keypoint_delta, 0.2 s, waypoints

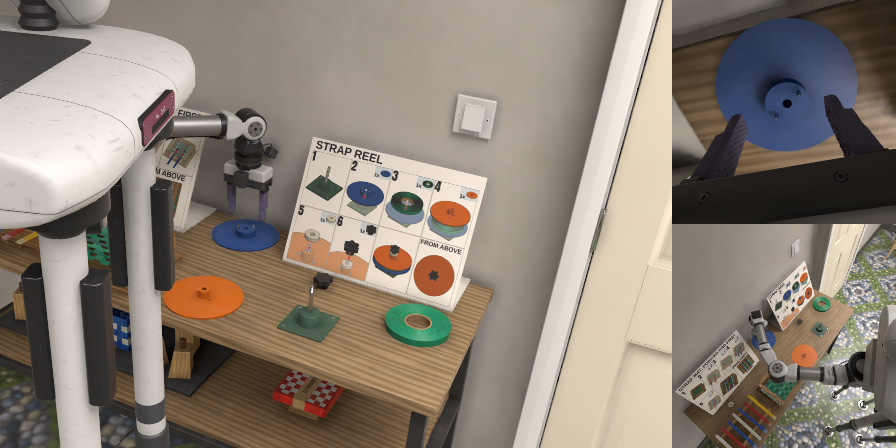R -151 805 1668, 1 100 0, 92 -1 -40, 74. Base. Camera 872, 4 44 90, 100 -9 0

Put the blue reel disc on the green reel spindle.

R500502499500499502500499502 B500500500
